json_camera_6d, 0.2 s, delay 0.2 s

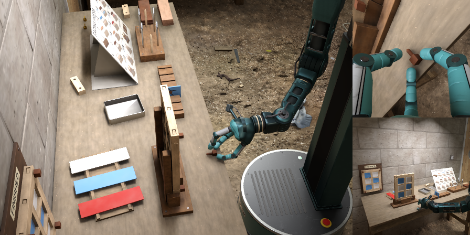R 139 110 1464, -72 58 38, 67 44 60, 34, tips 0 -26 152, 22 13 152, -22 13 152. Base. Camera 1926, -2 -72 -70
{"arm": {"position": [0.139, 0.110, 1.464], "rotation": [-0.178, -0.684, 0.707, 0.667, 0.444, 0.598], "gripper": 0.034, "thumb": [0.000, -0.026, 0.152], "index": [0.022, 0.013, 0.152], "middle": [-0.022, 0.013, 0.152]}, "base": [0.000, 0.000, 0.000]}

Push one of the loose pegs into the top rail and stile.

{"arm": {"position": [0.134, 0.114, 1.466], "rotation": [-0.179, -0.684, 0.707, 0.666, 0.445, 0.599], "gripper": 0.010, "thumb": [0.000, -0.018, 0.151], "index": [0.013, 0.008, 0.149], "middle": [-0.014, 0.008, 0.149]}, "base": [0.000, 0.000, 0.000]}
